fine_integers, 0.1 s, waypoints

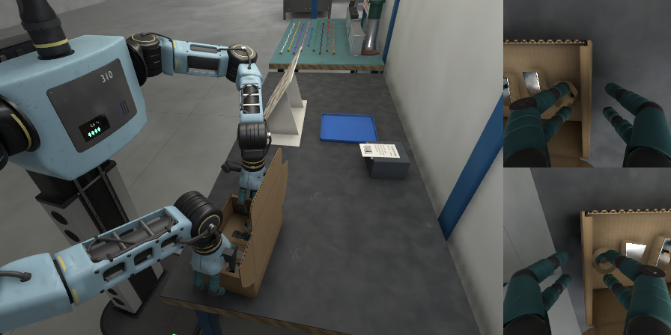R 428 -129 854, 0 10 -100, 0 100 10, 45, tips 19 -30 131, 19 31 131, -19 30 131, -19 -31 131. L 429 102 853, 0 -8 -100, 0 100 -8, 45, tips 19 31 131, 19 -30 132, -19 -30 131, -19 30 131. Base. Camera 653 -423 1435, -31 72 -62, 94 35 -6
42846,-12939,85378,58,31379,1494,4512,1867,-3048,13092,1857,3084,13134,-1857,3042,13097,-1857,-3079,13112,42905,10175,85291,-6,-31357,1296,4493,1858,3064,13089,1857,-3049,13153,-1857,-3036,13109,-1857,3036,13116,0,0,0

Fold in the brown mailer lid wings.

42848,-12939,85977,90,31330,1521,4948,1867,-3341,13092,1857,3274,13135,-1857,3330,13098,-1857,-3173,13106,42906,10175,86090,-87,-31368,1331,4935,1858,3258,13089,1857,-3342,13153,-1857,-3329,13107,-1857,3324,13116,2,-13,-3
